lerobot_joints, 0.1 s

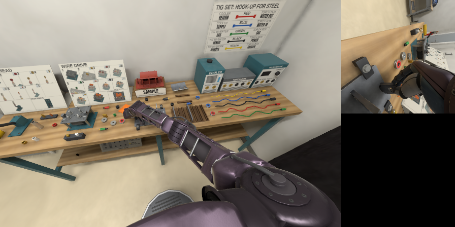R joints 52 0 -53 49 37 -44 -57, 649 54 52, 56 -24 -79, 18 97 -17, 1, tips 12 31 104, 20 44 106, 6 46 105, -8 36 47, -18 35 43. Torso joints 781. Base. Head -19 50. Camera 124 -26 637, 61 -21 -77, -33 -94 0
{"j1.pos": 51.8, "j2.pos": -0.1, "j3.pos": -53.2, "j4.pos": 48.5, "j5.pos": 36.8, "j6.pos": -44.0, "j7.pos": -57.1, "grip.pos": 2, "thumb_x.pos": 12.4, "thumb_y.pos": 31.2, "thumb_z.pos": 104.2, "index_x.pos": 20.0, "index_y.pos": 44.4, "index_z.pos": 105.8, "middle_x.pos": 6.0, "middle_y.pos": 45.8, "middle_z.pos": 105.4, "ring_x.pos": -8.4, "ring_y.pos": 35.8, "ring_z.pos": 47.0, "little_x.pos": -18.2, "little_y.pos": 35.0, "little_z.pos": 42.6, "t1.pos": 780.5, "forward.pos": 0.0, "left.pos": 0.0, "turn_left.pos": 0.0, "pan.pos": -19.1, "tilt.pos": 50.1}

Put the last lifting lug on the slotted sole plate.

{"j1.pos": 49.7, "j2.pos": 2.3, "j3.pos": -51.4, "j4.pos": 51.4, "j5.pos": 40.5, "j6.pos": -40.9, "j7.pos": -59.1, "grip.pos": 0, "thumb_x.pos": 15.2, "thumb_y.pos": 44.2, "thumb_z.pos": 99.8, "index_x.pos": 18.6, "index_y.pos": 36.1, "index_z.pos": 102.8, "middle_x.pos": 4.5, "middle_y.pos": 40.0, "middle_z.pos": 101.9, "ring_x.pos": -8.6, "ring_y.pos": 35.2, "ring_z.pos": 46.7, "little_x.pos": -17.8, "little_y.pos": 34.2, "little_z.pos": 43.3, "t1.pos": 780.5, "forward.pos": 0.0, "left.pos": 0.0, "turn_left.pos": 0.0, "pan.pos": -19.1, "tilt.pos": 50.1}
